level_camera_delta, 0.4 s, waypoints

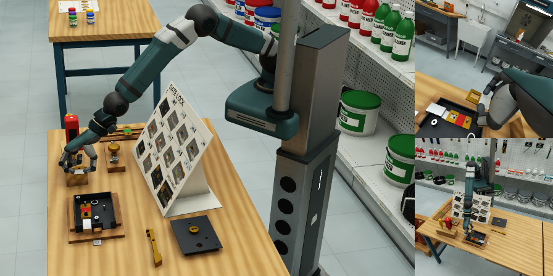R -349 941 1451, 3 94 -35, -100 0 -10, 14, tips 17 26 107, 18 65 108, 6 44 65. Base. Camera 1080, 2 48 87, 100 -3 0

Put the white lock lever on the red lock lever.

R520569471500495500496t500502498i500496498m500500500
